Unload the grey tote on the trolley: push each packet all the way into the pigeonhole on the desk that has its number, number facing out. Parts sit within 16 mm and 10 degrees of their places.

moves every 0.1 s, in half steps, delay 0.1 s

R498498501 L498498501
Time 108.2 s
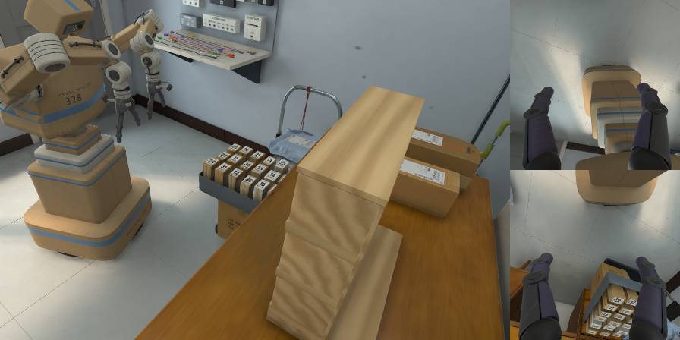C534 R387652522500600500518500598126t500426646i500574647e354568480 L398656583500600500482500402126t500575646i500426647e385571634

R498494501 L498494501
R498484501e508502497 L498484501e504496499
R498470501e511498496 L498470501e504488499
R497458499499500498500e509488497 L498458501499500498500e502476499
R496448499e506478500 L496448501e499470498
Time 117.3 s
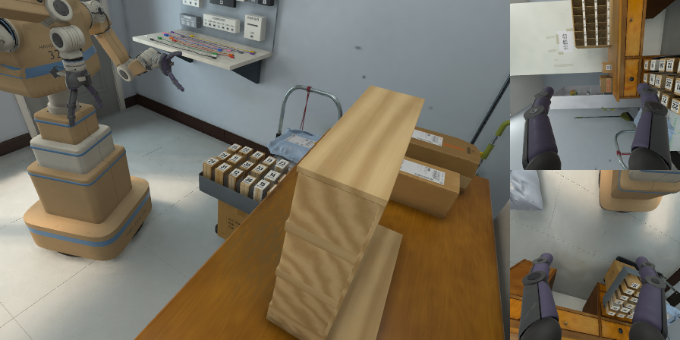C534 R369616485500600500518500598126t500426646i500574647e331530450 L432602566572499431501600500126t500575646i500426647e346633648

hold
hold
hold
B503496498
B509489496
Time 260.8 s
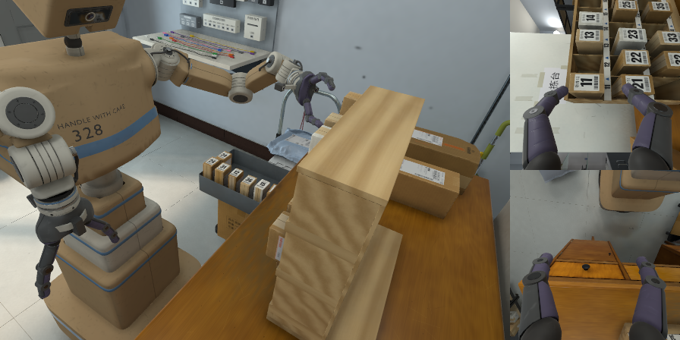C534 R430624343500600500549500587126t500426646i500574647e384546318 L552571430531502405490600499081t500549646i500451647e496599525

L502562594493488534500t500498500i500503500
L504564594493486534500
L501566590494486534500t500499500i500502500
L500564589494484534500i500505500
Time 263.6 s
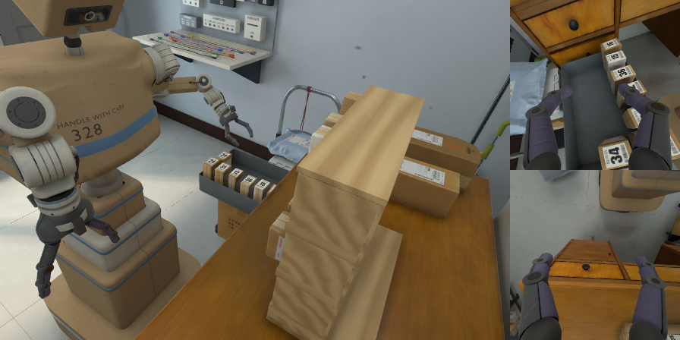C534 R430624343500600500549500587126t500426646i500574647e384546318 L501666546565561454434514426072t500545646i500456647e408618557

L419552548497478522500
L422550545498478520500
L434542537499482517500
L448532528498486513500
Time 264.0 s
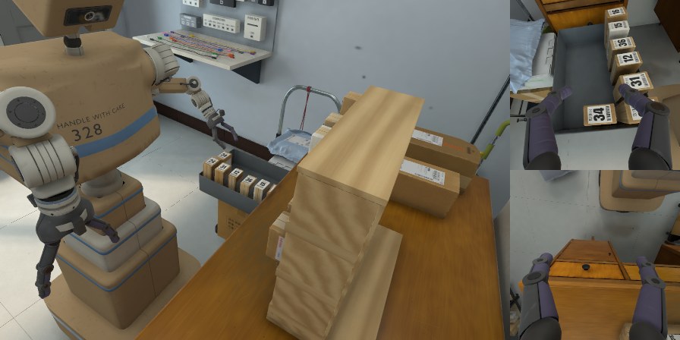C534 R430624343500600500549500587126t500426646i500574647e384546318 L483679557562570463446503416072t500545646i500456647e397615554

L472516516499492509500
L487506506
hold
hold
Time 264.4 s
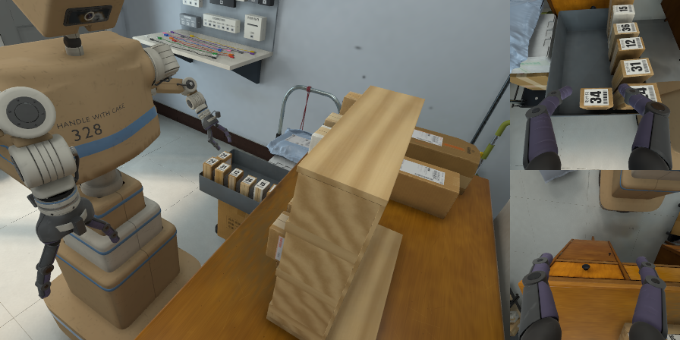C534 R430624343500600500549500587126t500426646i500574647e384546318 L480681559560572465449500414072t500545646i500456647e396615553

hold
L498514501t500504500i500495500
L499532503
L499548503500502500500
L499556503
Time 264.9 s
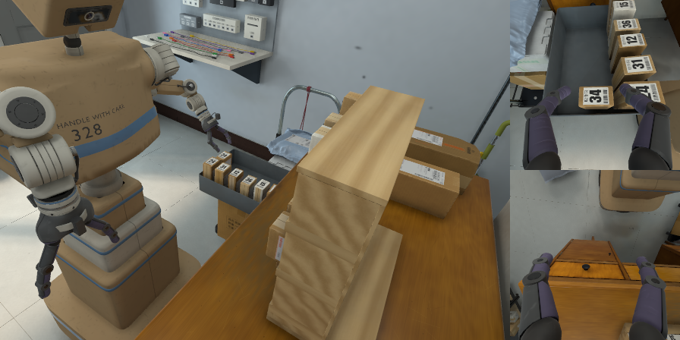C534 R430624343500600500549500587126t500426646i500574647e384546318 L480686559560572465449500414079t500548646i500452647e399617553

L498554501t500501500
L498550501
L498538501
L500526500t500494500i500506500
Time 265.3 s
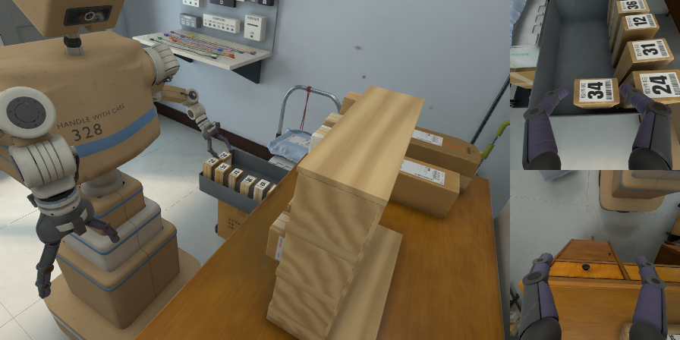C534 R430624343500600500549500587126t500426646i500574647e384546318 L479696559560572464448500414080t500549646i500452647e402619553

L498514501t500488500i500512500
L498506501i500512500
Lt500502500i500501500
L498496501t500490499i500519498
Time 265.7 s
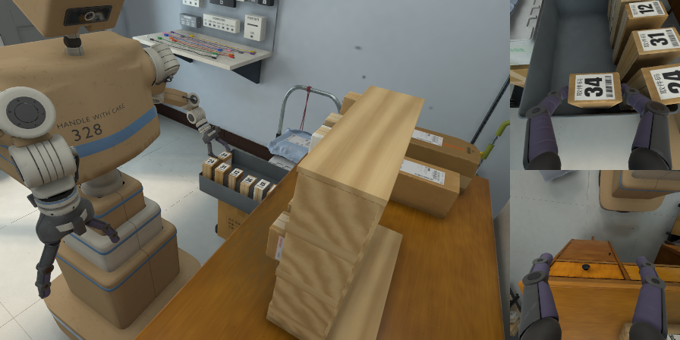C534 R430624343500600500549500587126t500426646i500574647e384546318 L479700559560572464448500414071t500544646i500456647e404621553

L498484501t500477496i500536491
L500468500500502500500t500466492i500547484
L499444498i500545485
L497422499t500464490i500547483
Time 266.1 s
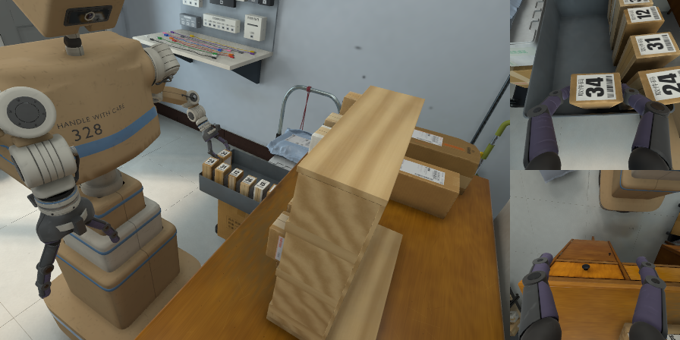C534 R430624343500600500549500587126t500426646i500574647e384546318 L480694559559572464448500415067t500543646i500460646e402619554

L497402499i500548483
L497390499499500498500t500465491
L497384499
L501386497
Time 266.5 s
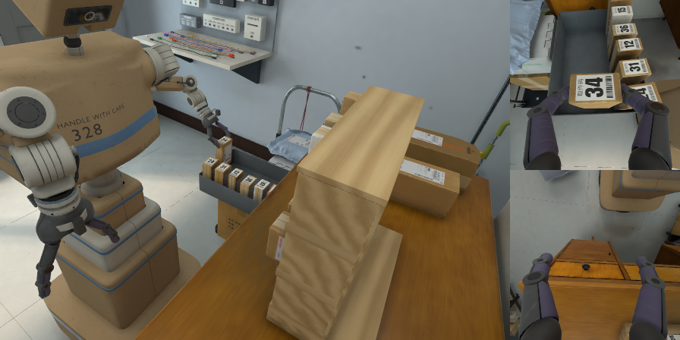C534 R430624343500600500549500587126t500426646i500574647e384546318 L479676559559572465448501415066t500542645i500459646e396613554

L514396487499504492500
L529416473503508484500
L545440459506514475500
L554456448509518470500
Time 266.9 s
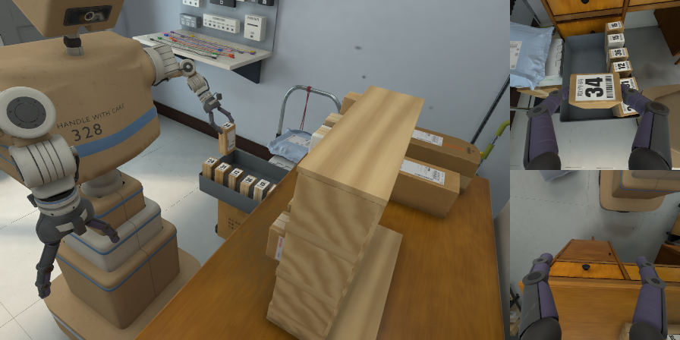C534 R430624343500600500549500587126t500426646i500574647e385546318 L485656554564568464444508417066t500542645i500459646e393608556

L555466443508522468500
L552468447508522468500
L547466446509524465500
L543466445510522467500
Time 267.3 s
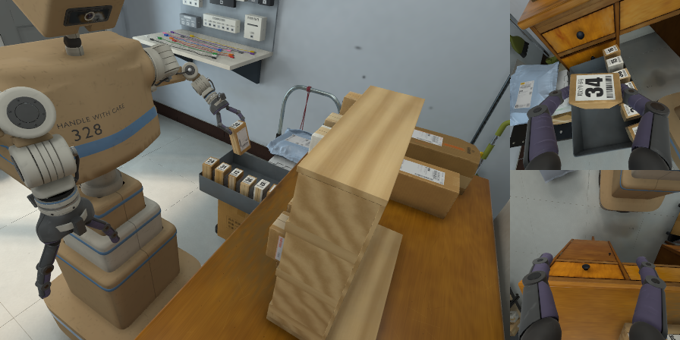C534 R430624343500600500549500587126t500426646i500574647e384546318 L495650544571557458437524426066t500542645i500459646e395613554

L540464442508524468500
L540464442508524468500
L538462438508524468500
L535460435508522468500
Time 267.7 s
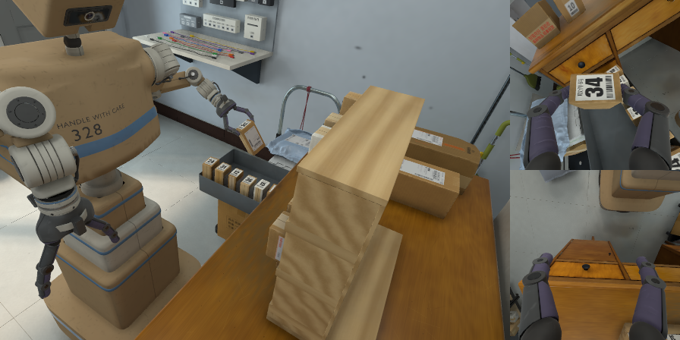C534 R430624343500600500549500587126t500426646i500574647e384546318 L505642530575541448433546442066t500542645i500459646e401620552

L534458432507524466500
L531458428506524466500
L527458425506524468500
L526456420506524466500
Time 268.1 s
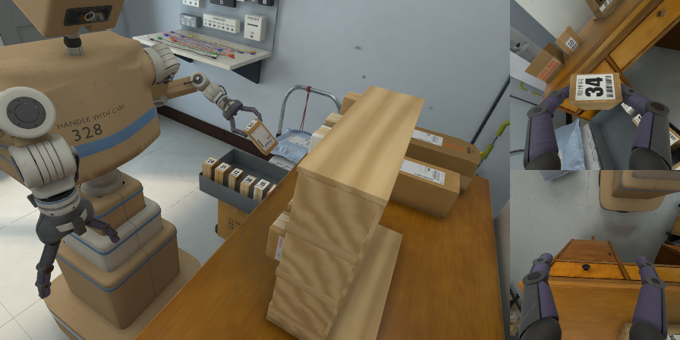C534 R430624343500600500549500587126t500426646i500574647e384546318 L511635517573528438437562453066t500542645i500459646e406624551

L521456419506522466500
L518456416504522467500
L515460408506524466500
L512464403506524466500
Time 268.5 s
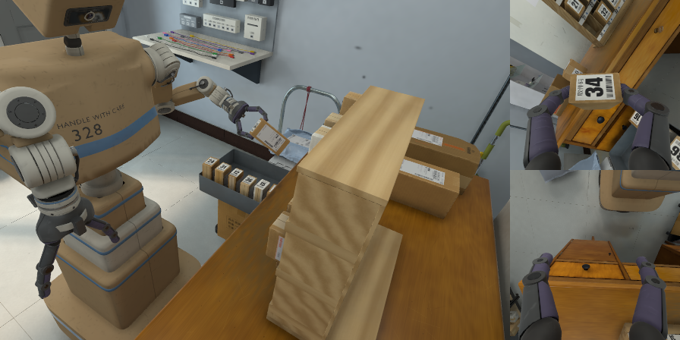C534 R430624343500600500549500587126t500426646i500574647e384546318 L516625497566513426448579468066t500542645i500459646e417630548

L506470399506522466500
L502476394506522468500e552534461
L499484391505520471500e550536454
L496492387506518473500
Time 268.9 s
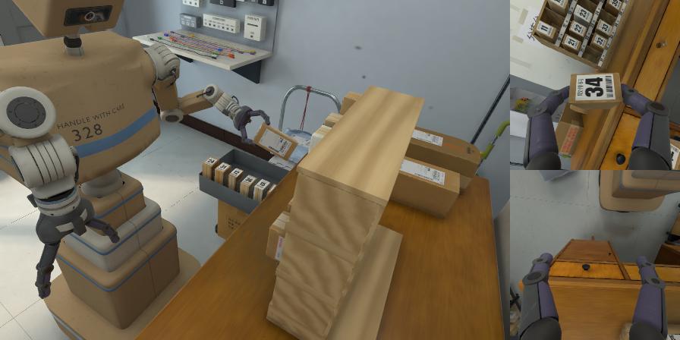C534 R430624343500600500549500587126t500426646i500574647e384546318 L518620478557504418461589477066t500542645i500459646e425635543

L491500387506516475500
L487506386507516477500
L484508385506514481500
L480508386507514483500
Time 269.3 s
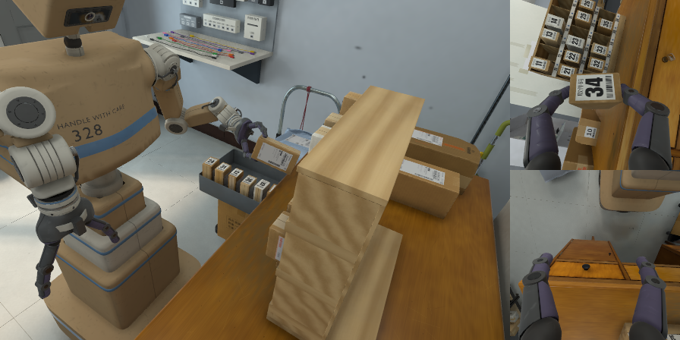C534 R430624343500600500549500587126t500426646i500574647e384546318 L515621451547498412477596485066t500542645i500459646e435643529

L478506385507514483500
L477506388508512485500
L477504388508512485500e522514421
L475500388508512485500
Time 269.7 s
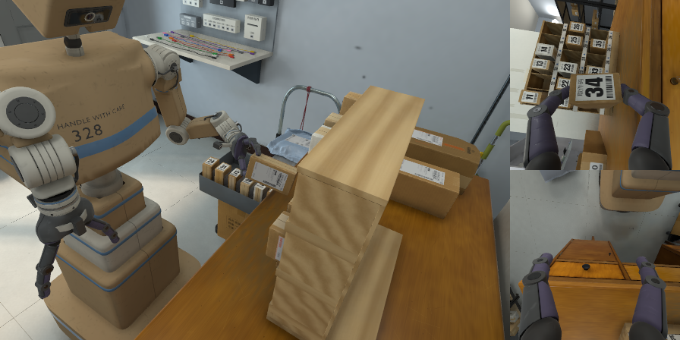C534 R430624343500600500549500587126t500426646i500574647e384546318 L512622430539497408486599491066t500542645i500459646e439645519

L472496387506512487500
L472494387507512489500
L475494395509510489500
L477492402507510489500
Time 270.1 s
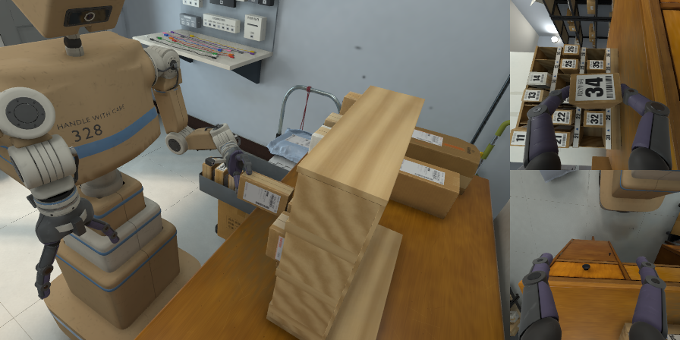C534 R430624343500600500549500587126t500426646i500574647e384546318 L506622407531498405495600496066t500542645i500459646e443647503

L481492418506508494500
L484494440505506496500
L489496468
hold
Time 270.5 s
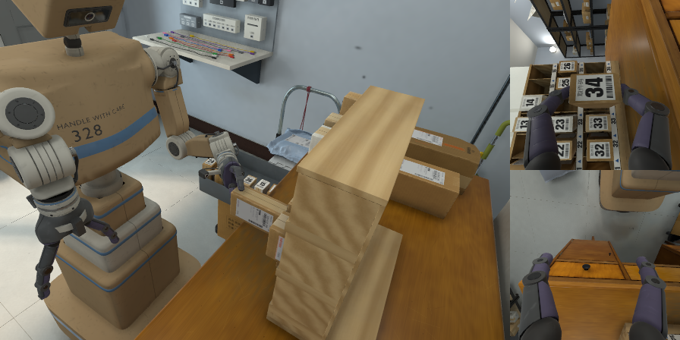C534 R430624342500600500549500587126t500426646i500574647e384546318 L503621391526500403500600500066t500542645i500459646e446645492

hold
hold
hold
L501498502
L501498504
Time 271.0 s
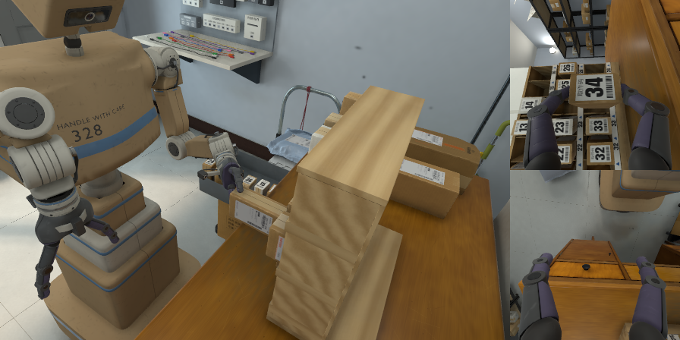C534 R430624343500600500549500587126t500426646i500574647e384546318 L503621391526500403500600500066t500542645i500459646e446645491

L502498506
hold
hold
hold
L516494492499500498500
